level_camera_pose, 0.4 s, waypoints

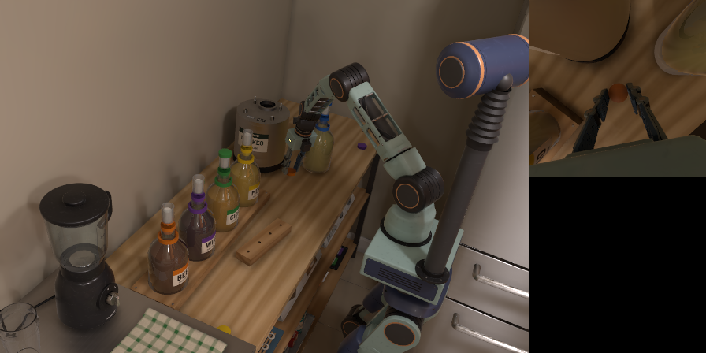R 210 1150 1762, -10 98 18, 87 0 49, 40. Base. Camera 1219, 5 56 82, 100 -9 0
R553787691490598518587500549040 B500500500

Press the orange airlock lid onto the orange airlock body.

R539772660487598513573500568032
